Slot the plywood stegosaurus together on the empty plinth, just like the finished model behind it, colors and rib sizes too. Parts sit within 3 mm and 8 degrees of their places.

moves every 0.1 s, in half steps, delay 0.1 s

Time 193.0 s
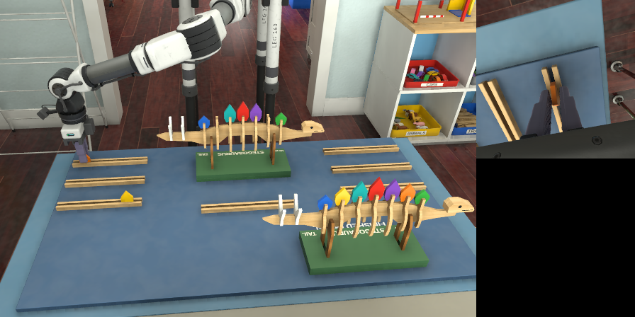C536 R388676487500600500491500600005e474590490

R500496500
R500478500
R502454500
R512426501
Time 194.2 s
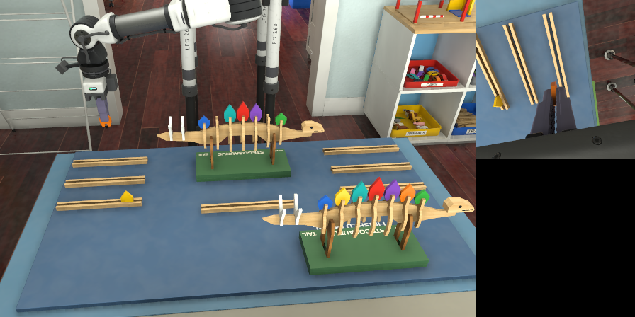C536 R414641487500600500491500600005e507567492

R608466499
R608468499
R608470499
R610472501
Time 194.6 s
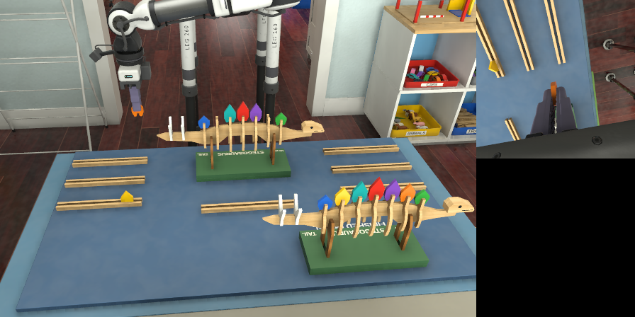C536 R437634486500600500491500600005e529562500

R610472501
R608470499
R608470499
R608470499500500500500
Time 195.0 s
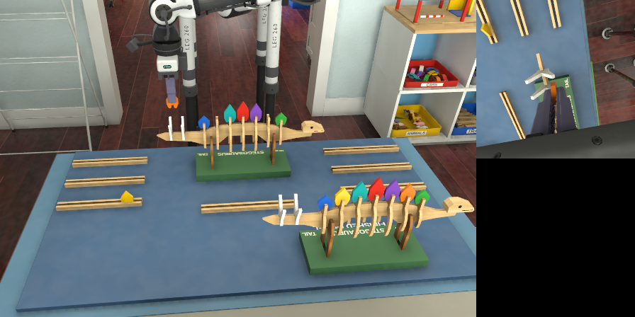C536 R460628486500600500491500600005e549559514

R608472499
R608472499
R608472499
R608470499
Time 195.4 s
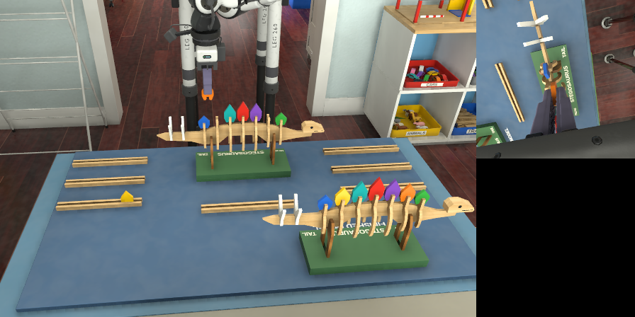C536 R483621486500600500491500600005e565560532

R608470499
R602472498e543516572
R592480500
R574500499
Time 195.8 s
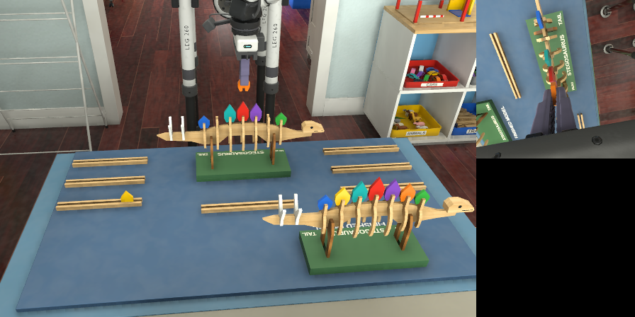C536 R506615485499600500491500600005e574563547

R556524498
R536556500
R522578499
R510574500
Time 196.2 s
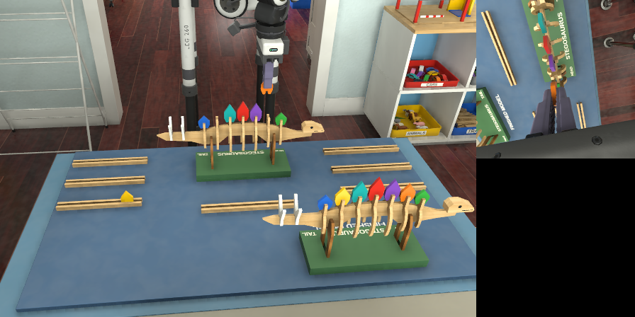C536 R516623485500600500491500600005e578569552

R504552500
R500526500
hold
hold
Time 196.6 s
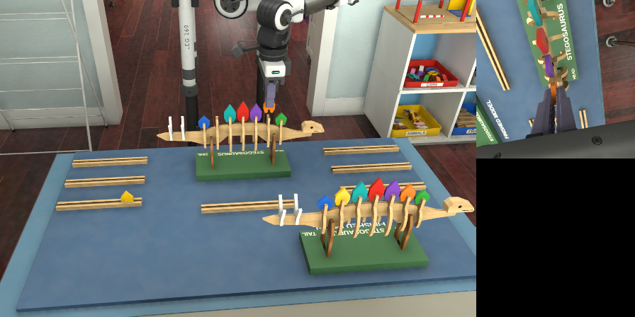C536 R517632485500600500491500600005e579572552

hold
R500508500500502500500
R500518500
R500522500
R500520500
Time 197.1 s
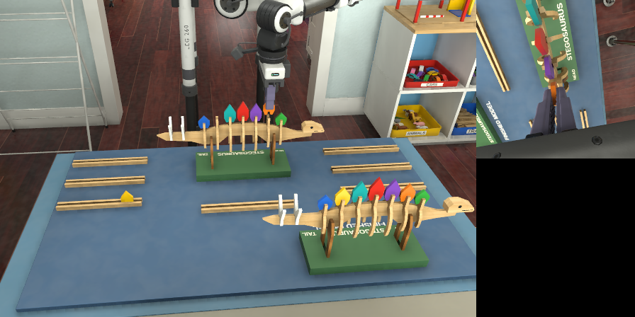C536 R517635485500600500492500600005e579574552

R500518500
R500518502
R500518502
R502516502
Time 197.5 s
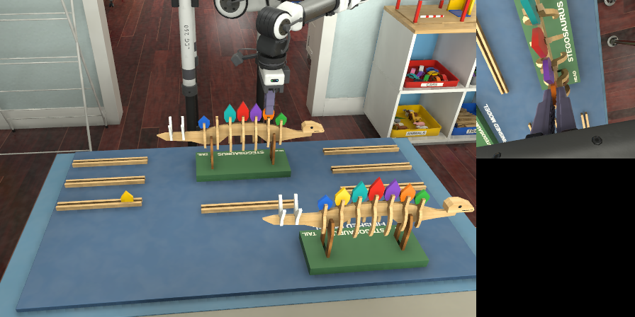C536 R517638485500600500492500600005e579575552

hold
R500508500
hold
R500504500
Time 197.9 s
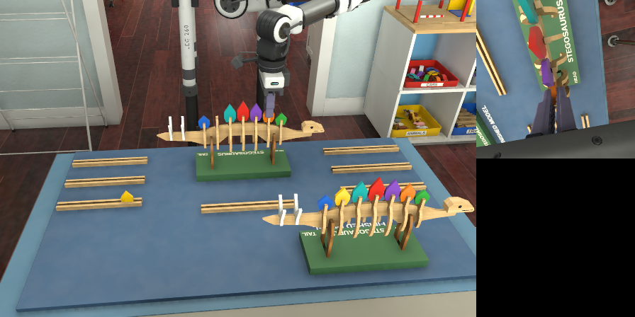C536 R517640485500600500492500600005e579576552

hold
hold
hold
R500502500500500500510
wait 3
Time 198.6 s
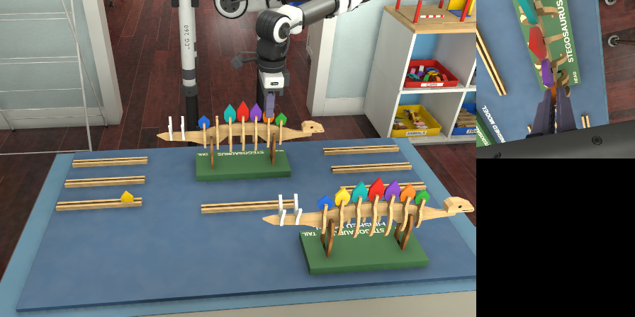C536 R517640485500600499492501600012e579576552

R500496500
R500476500
R500454500
R490436496
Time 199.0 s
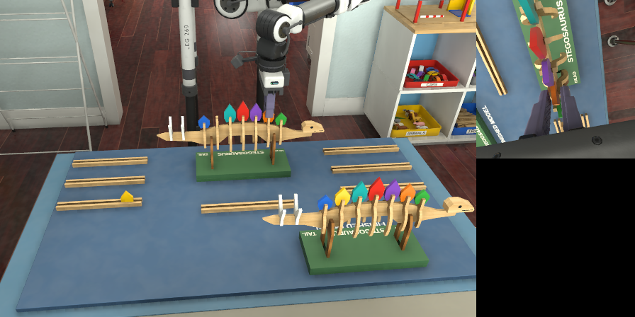C536 R517637485500600500492500600015e579574552

R476430489502500500511
R449444476
R425468465
R408492458
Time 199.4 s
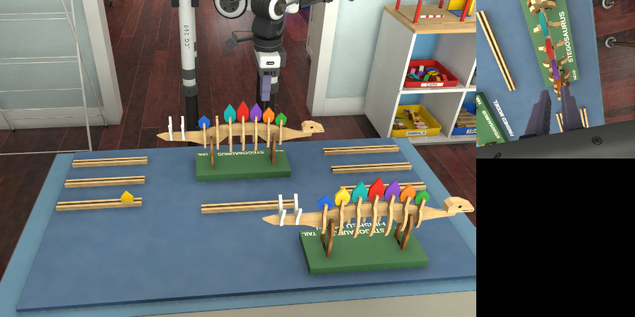C536 R510624482500600500492500600015e574567543

R400510456
R398524454
R400530454
R402536456498500500500
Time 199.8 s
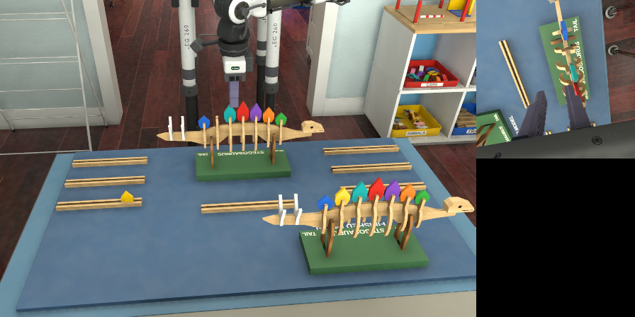C536 R489626473500600501492499600026e561567522

R402540456
R402542456
R404544458
R406546458
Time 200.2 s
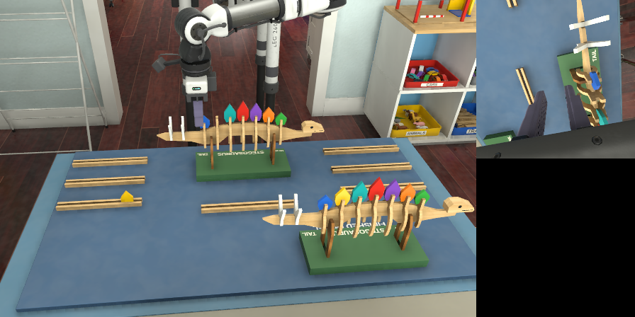C536 R468635463500600500492500600026e544571506

R406548458
R408552458
R410554458
R412560458
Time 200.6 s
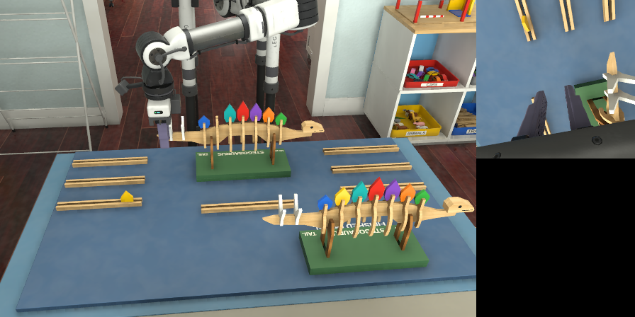C536 R448645455500600501492499600026e525578495

R416564460498500500500
R425572467
R439574471
R461566480
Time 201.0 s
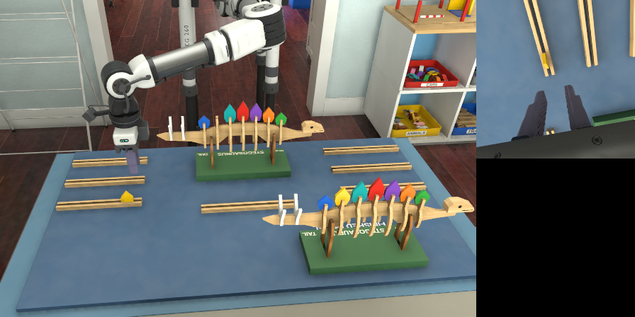C536 R431659447500600501491499600026e507587489

R482550489
R496526496
hold
R500500500
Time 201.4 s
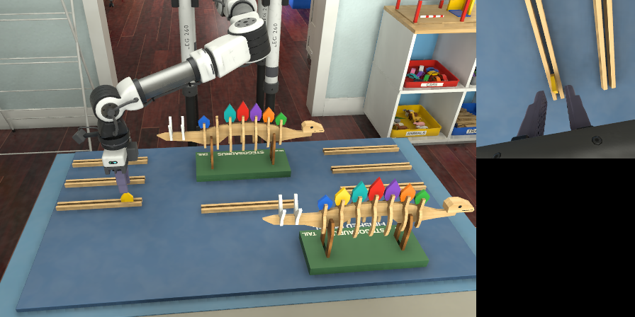C536 R427668445500600500491500600026e504591489

hold
R500502500
R502516498
R500532498
R500540500
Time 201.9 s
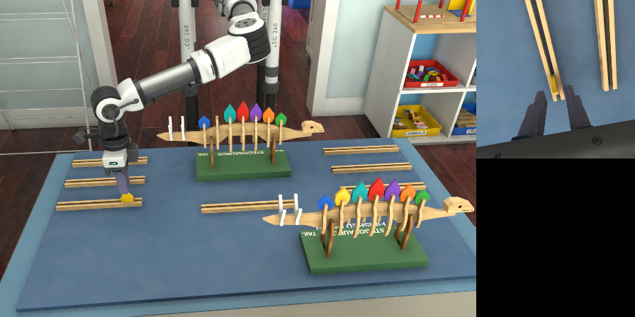C536 R427670445500600500491500600026e504593489

R500536500
R500522500
hold
hold
